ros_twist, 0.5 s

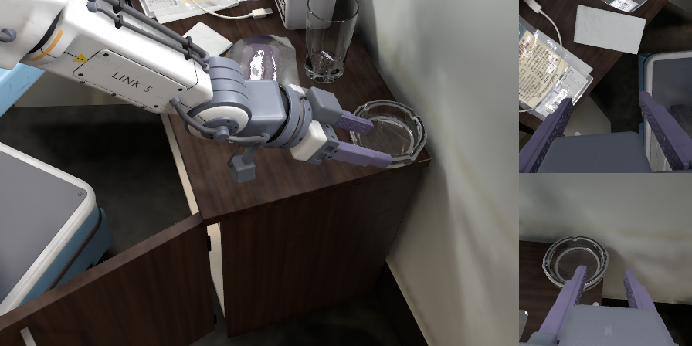R 762 338 524, 57 57 -59, 71 -71 0, 44. L 358 440 609, 0 0 -100, 0 -100 0, 80. Camera 840 -158 1126, -24 53 -81, 89 45 3

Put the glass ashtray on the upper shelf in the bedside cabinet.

right_twist: {linear: {x: 0.060, y: 0.067, z: -0.056}, angular: {x: 0.11, y: -0.11, z: 0.00}}
right_gripper: {position: 0.044}
left_twist: {linear: {x: 0.000, y: 0.000, z: 0.000}, angular: {x: 0.00, y: 0.00, z: 0.00}}
left_gripper: {position: 0.080}
